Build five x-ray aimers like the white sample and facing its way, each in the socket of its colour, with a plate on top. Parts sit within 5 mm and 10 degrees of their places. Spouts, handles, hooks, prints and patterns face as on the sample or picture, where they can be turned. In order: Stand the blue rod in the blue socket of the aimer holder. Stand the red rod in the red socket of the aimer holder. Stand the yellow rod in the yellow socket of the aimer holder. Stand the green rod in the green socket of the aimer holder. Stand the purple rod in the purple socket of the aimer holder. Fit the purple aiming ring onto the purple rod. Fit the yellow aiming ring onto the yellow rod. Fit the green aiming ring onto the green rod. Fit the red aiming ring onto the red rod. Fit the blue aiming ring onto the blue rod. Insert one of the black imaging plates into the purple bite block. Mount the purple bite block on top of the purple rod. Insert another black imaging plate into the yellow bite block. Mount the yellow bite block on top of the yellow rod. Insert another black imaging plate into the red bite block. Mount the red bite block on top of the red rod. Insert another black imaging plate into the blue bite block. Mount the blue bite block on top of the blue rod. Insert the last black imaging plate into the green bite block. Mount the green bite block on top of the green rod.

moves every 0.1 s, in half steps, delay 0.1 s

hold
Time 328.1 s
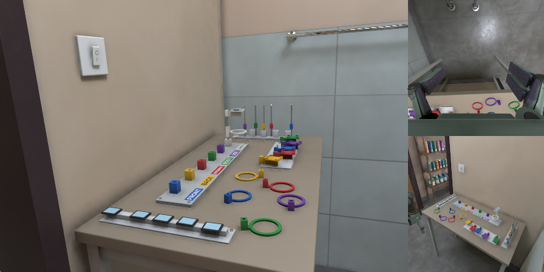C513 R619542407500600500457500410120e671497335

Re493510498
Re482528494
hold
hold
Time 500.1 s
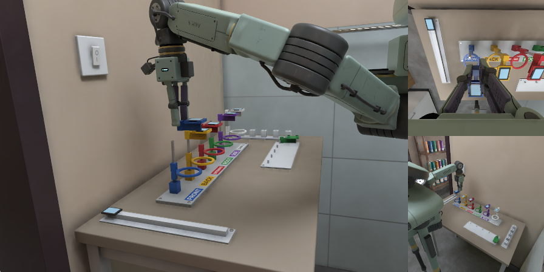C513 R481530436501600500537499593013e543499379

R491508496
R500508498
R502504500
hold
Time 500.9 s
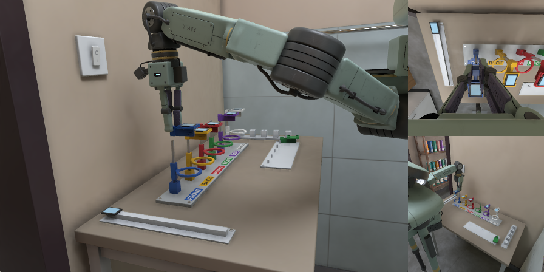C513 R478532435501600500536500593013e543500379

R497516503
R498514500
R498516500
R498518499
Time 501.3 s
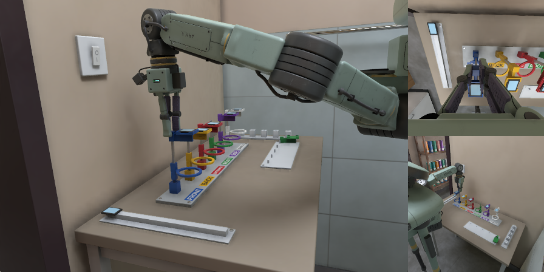C513 R478535435501600500535500593013e542501379

R498520499
R498526499
R498528500
R498526500
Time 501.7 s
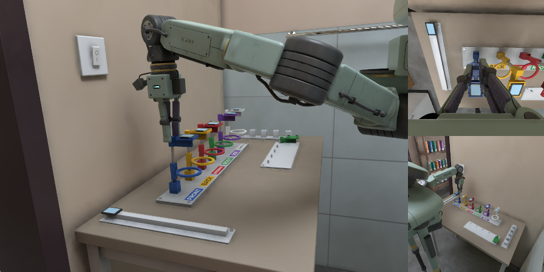C513 R477539435500600500535500593013e542503378

R498524500
hold
hold
R498518499
R498512499
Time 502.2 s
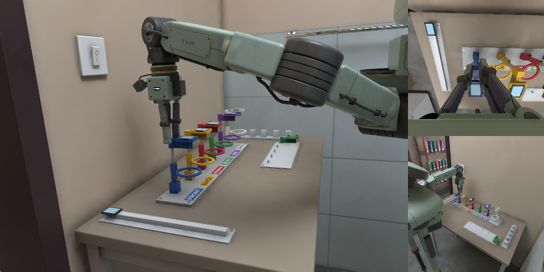C513 R477539435500600500536500593013e542503378

R500506500
R500502500500500500515
hold
hold
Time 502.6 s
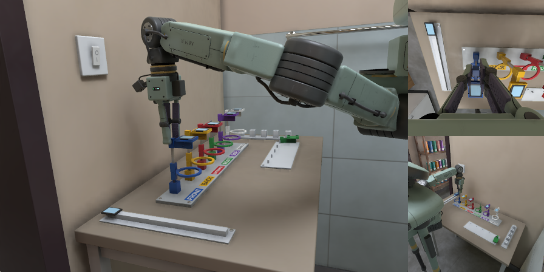C513 R477540435500600500535500594020e542503378

hold
R500496500
R500484500
R500472498500502500524
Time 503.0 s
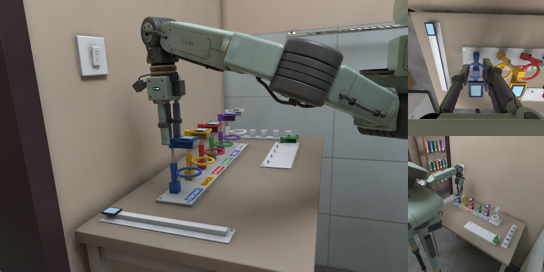C513 R477538435500600500535500594028e542503378

R491462482500510500500
R482462461500522500500
R471478443500542500500
R464502433500560500500e504504493
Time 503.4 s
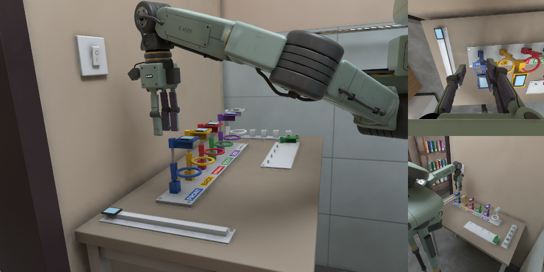C513 R473531427500600500552500586051e543501379

R459522436500570500500e501502496
R455534444498570500500
R451546453498572500500
R447556462500572502500
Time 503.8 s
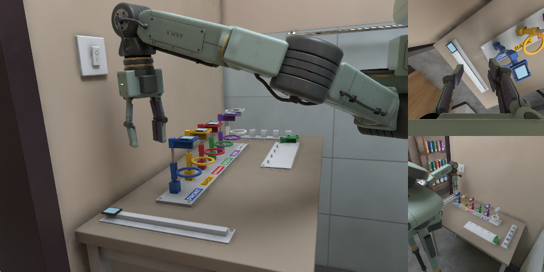C513 R464538415501600500588499548052e541504379

R449560472500570502500
R451562479500570502500
R453564485499572502500
R453568487499570502500
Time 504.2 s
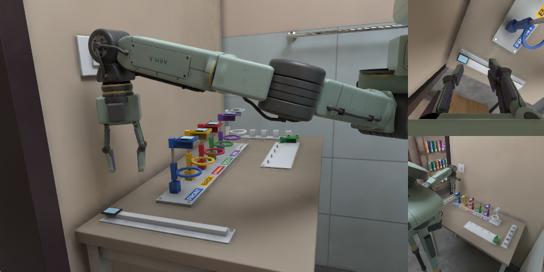C513 R453551410500600500600500498052e536512382

R458564488500558500500
R467552492500542500500
R478540495499526502500
R487526499499510502500
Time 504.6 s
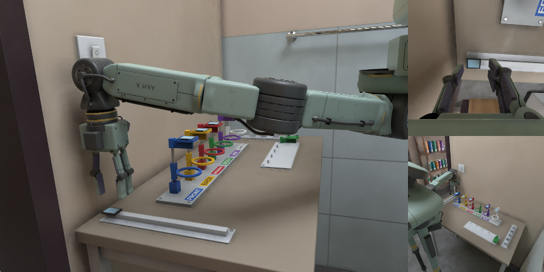C513 R446563408500600500594500465052e532518386

R496516499
R498508499
hold
hold
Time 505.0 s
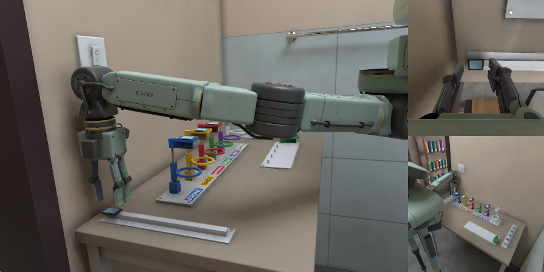C513 R445565407500600500593500464052e532519386

R500500500
hold
R500502500
R500512500
R500522500
R500526500
R500520500
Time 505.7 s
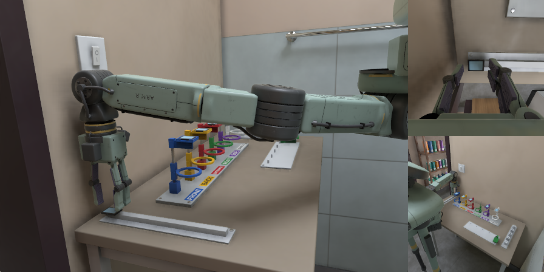C513 R445568407500600500593500464052e532521386

R500514500
R500506500
R500502500
R500500500500500500482
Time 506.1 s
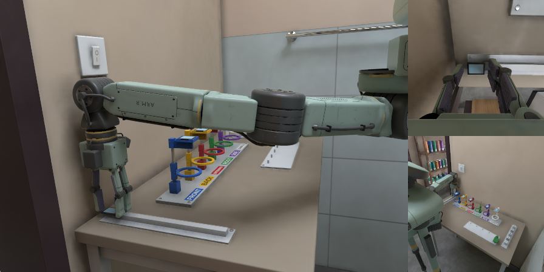C513 R445571408500600500593500464052e532522385

hold
hold
hold
hold
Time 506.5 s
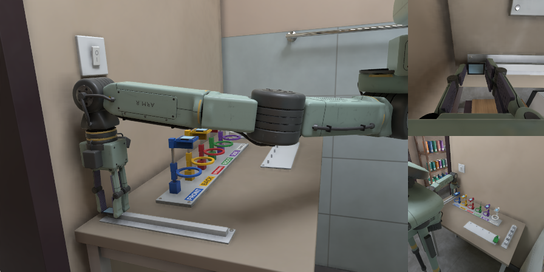C513 R445571407500600500593500464038e532522385

hold
hold
hold
R500486500
R505470497
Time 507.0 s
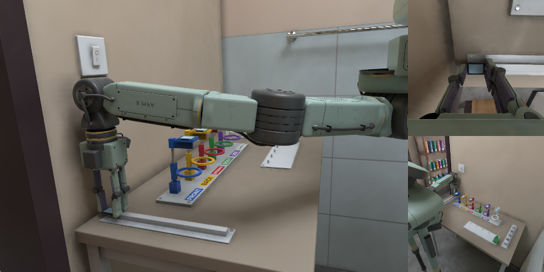C513 R445570407500600500593500464037e532521386

R526458479
R551458458
R574462444
R587472445
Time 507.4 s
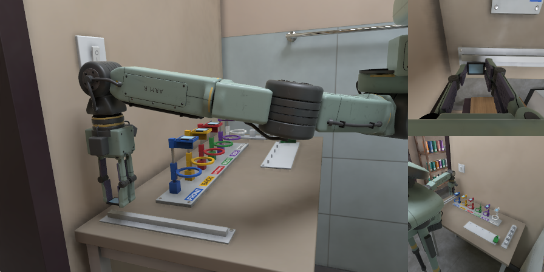C513 R455561400499600499593501464037e540517375

R601478460501498498500e582482419
R609482482e589472428
R608486511501498498500e579472445
R604490535e564484459
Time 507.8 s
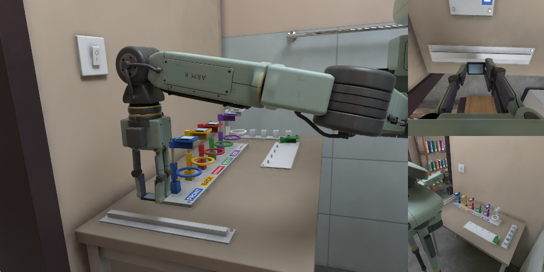C513 R477557396499600500594501465037e558512359

R599494555
R592498569501498498500
R585500575
R582500578
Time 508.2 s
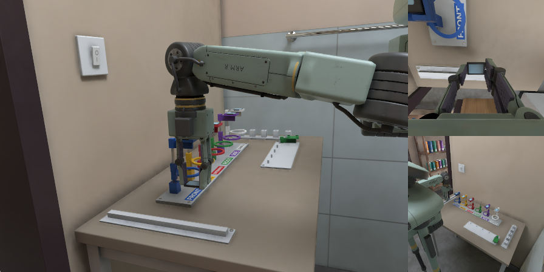C513 R497556409499600500594501466037e567510354

R583500582501498498500
R583500582
R581500582
R581500582
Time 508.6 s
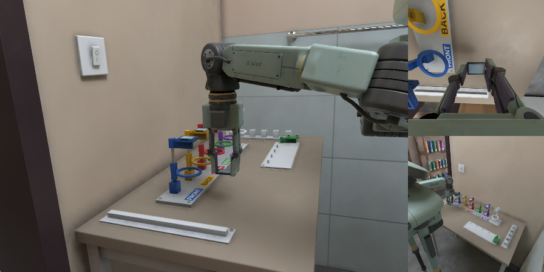C513 R515556426499600499595501467037e568507354

R581500582501498498500
R581500581e471488522
R581500581e462490528
R579500583
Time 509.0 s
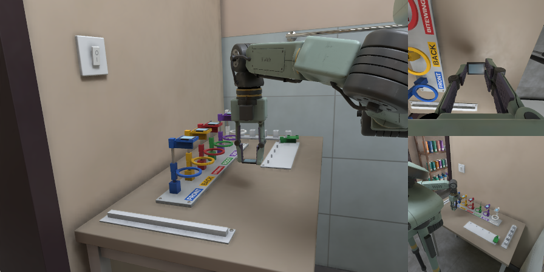C513 R532556444499600499595500468037e562503359

R578502585502498500500
R574502588e441474560
R571502591501498498500e420496576
R567502594e410508591
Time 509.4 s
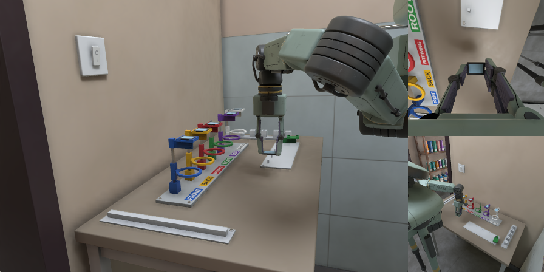C513 R548556462499600499595500470037e550498372

R563504600e407514611
R559504602502498500500e418502622
R553506602e428506630
R549506603e442506637
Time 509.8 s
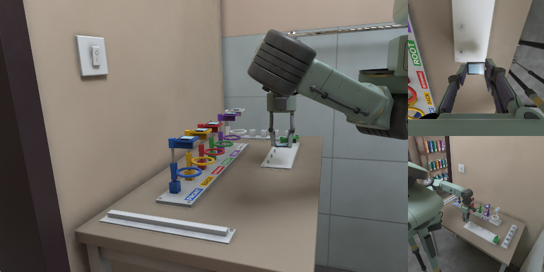C513 R561557483500600499596500471037e532499398

R545506604e453516638
R544506606502498500500e469510636
R544506608e485500636
R542506607e491518634
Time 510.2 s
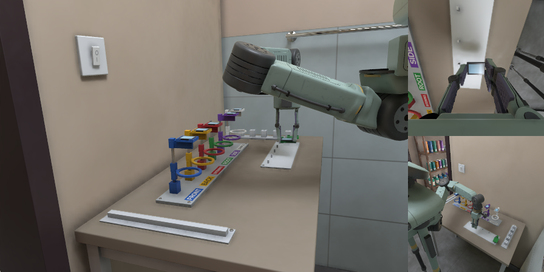C513 R570559506500600499596500472037e525500428

R542506607e500522630
R542508607502498500500e514508620
R541506603e526498609
R540506599
